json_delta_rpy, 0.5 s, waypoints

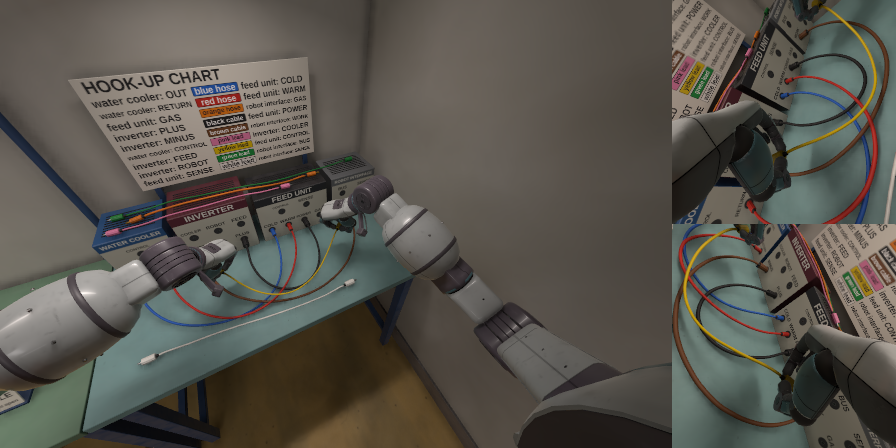R 720 -151 133, 28 -17 -94, 55 84 1, 2, tips 25 42 133, 27 72 136, 9 56 78. L 616 233 128, 17 29 -94, -88 48 -1, 1, tips 21 -43 133, 28 -73 136, 9 -56 78. Base. Camera 130 -17 737, 70 -15 -69, -21 -98 0

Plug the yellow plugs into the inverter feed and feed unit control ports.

{"right": {"position": {"x": 48.6, "y": 113.9, "z": 1.5}, "rotation": {"roll": -2.4, "pitch": 3.0, "yaw": 33.6}, "grip": 0.00, "thumb": {"thumb_x": 3.2, "thumb_y": 20.5, "thumb_z": -10.6}, "index": {"index_x": 4.4, "index_y": -20.0, "index_z": -12.1}, "middle": {"middle_x": 0.0, "middle_y": 0.0, "middle_z": 0.1}}, "left": {"position": {"x": 85.9, "y": -38.6, "z": -0.7}, "rotation": {"roll": 0.6, "pitch": 3.9, "yaw": -32.9}, "grip": 0.00, "thumb": {"thumb_x": 5.8, "thumb_y": -20.0, "thumb_z": -11.0}, "index": {"index_x": 3.4, "index_y": 20.7, "index_z": -13.2}, "middle": {"middle_x": 0.0, "middle_y": 0.0, "middle_z": 0.1}}, "base": {"forward": 0.1, "left": 0.1, "turn_left": 0.0}}
